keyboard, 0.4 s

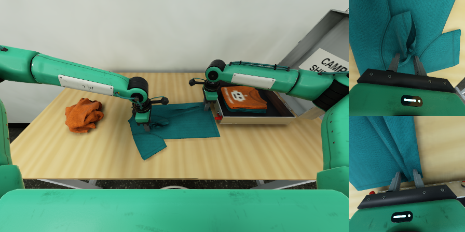R 172 459 453, 1 100 0, 0 0 100, 34. L -126 461 325, 0 100 0, 1 0 -100, 39. Base. Head 0 50. Camera 479, 0 77 64, 100 0 0

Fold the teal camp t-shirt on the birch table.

R> x4 L> x10
